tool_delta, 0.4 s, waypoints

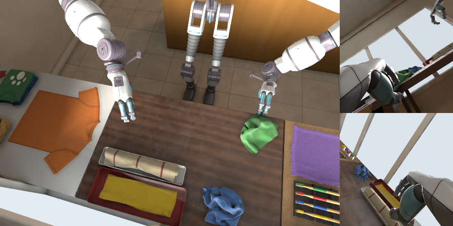R -210 769 396, 5 94 -33, 14 -33 -93, 40, tips 22 28 153, 30 88 154, 6 88 154. L 412 1032 514, -24 57 -79, 17 82 54, 24, tips 21 -36 153, 30 -81 154, 6 -79 155. Base. Camera 1812, -6 89 45, 100 7 0

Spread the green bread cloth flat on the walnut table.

R500500500500500500501t500500500i500500500m500500500 L500494500497500500486t500494500i500507500m500510500 B500500500
